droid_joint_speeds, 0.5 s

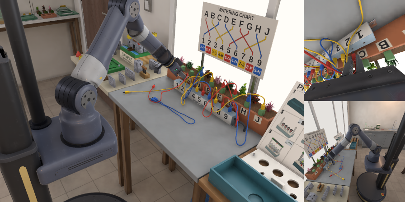R joints -22 53 77 -62 31 92, 678 140 913, 64 -24 -73, 35 94 0, 12. Torso joints 518. Base. Camera -159 -787 1532, 48 70 -53, 83 -55 1

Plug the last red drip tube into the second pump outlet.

[0.00, 0.05, 0.00, -0.09, -0.03, 0.10, 1.00, 0.000, 0.000, 0.000, 0.000]
